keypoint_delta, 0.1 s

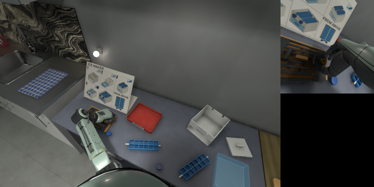R -236 832 504, 3 100 3, 72 -4 69, 40, tips 18 25 149, 31 84 150, 8 84 150, -13 48 80. Base. Head -18 47. Camera 881, 0 73 68, 100 0 0

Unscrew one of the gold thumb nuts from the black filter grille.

R493500512497497496490503490t501502500i500497500m500498500r500501500 B500500500 E501500
